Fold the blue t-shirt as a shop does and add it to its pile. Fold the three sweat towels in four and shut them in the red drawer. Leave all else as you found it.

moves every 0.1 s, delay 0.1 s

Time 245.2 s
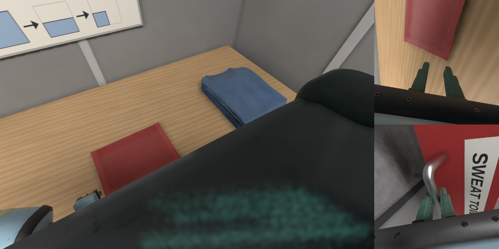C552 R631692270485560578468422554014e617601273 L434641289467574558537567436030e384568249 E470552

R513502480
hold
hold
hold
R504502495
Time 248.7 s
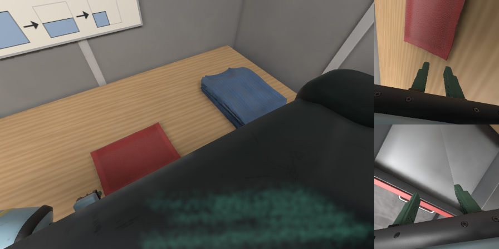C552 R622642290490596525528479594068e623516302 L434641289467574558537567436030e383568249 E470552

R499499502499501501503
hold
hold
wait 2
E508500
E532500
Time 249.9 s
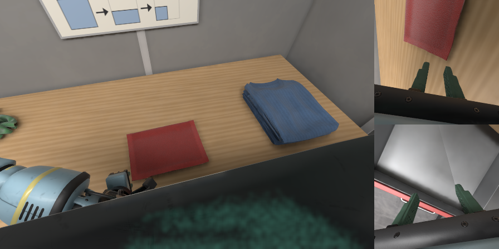C552 R634642241499596527562480576071e640515251 L460641309490574566511567426030e398568291 E492552

hold
hold
hold
hold
hold
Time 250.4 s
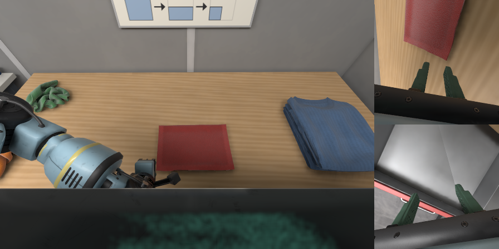C552 R634642222503596526572480566071e641515231 L471641314500574567500567426030e407568305 E500552

hold
B501500500
B510501500
R500500500 B524502500
R500500503500500500500 B537503500
B542503500
B535502501
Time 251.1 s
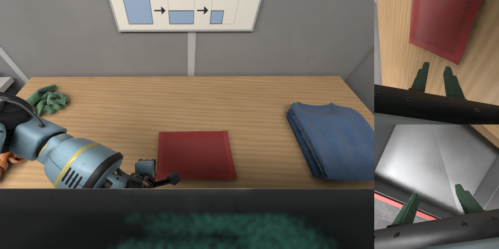C552 R635642222503596527572479566071e641516230 L471641314500574567500567426030e407568304 E500552

R500500498 B519501500
hold
hold
hold
hold
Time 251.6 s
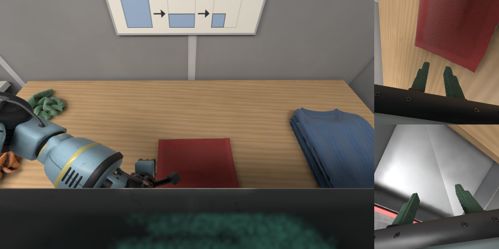C552 R634642222503596527572479566071e641516232 L471641315500574567500567426030e407568306 E500552

hold
hold
hold
hold
hold
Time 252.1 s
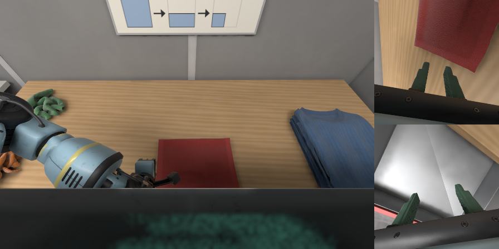C552 R634642222503596527572479566071e641516231 L471641314500574567500567426030e407568305 E500552

hold
Re500502504
Re501504513
Re501507517
Re501507516
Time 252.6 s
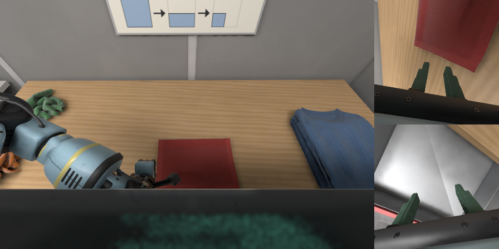C552 R635641221503596527572479566071e641517235 L471641314500574567500567426030e407568305 E500552

Re501508517
Re501507517
Re500508516
Re500508515
Re500510519
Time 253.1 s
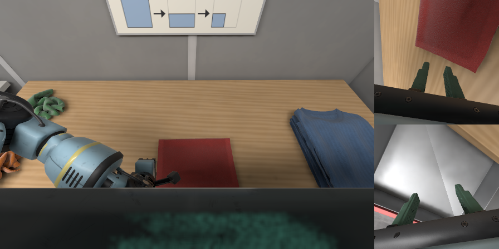C552 R634642221503596527572480566071e641521244 L471642313500575566500566425030e407568305 E500552

R500500500e500508514
R500501499e499510515 Le500503500
Re498512518
Re498510516
Re498510514
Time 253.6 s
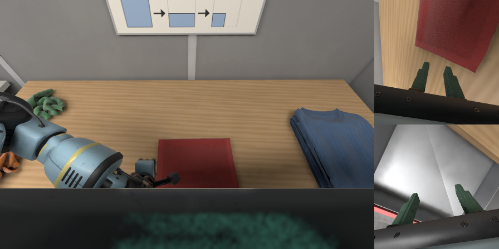C552 R634642222503596527572479566071e641527253 L471641314500574567500567426030e407568305 E500552

R500500500e497513517
Re497513515
Re497512513
Re496514516
R500500500e495516516
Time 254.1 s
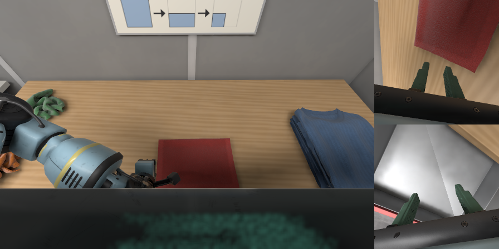C552 R635642222503596527572479567071e639534261 L471641314500574567500567426030e407568305 E500552

Re495516515
R500500499
hold
Re499503503
hold
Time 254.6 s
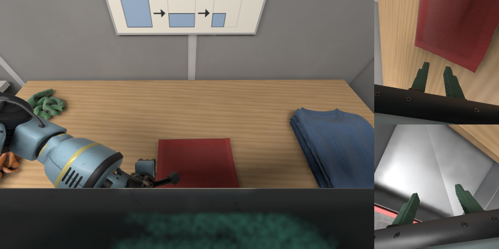C552 R635642222503596527572479567071e638538266 L471641314500574567500567426030e407568305 E500552

hold
hold
hold
R501500501
R502500503501501499500
R504500505501501497500
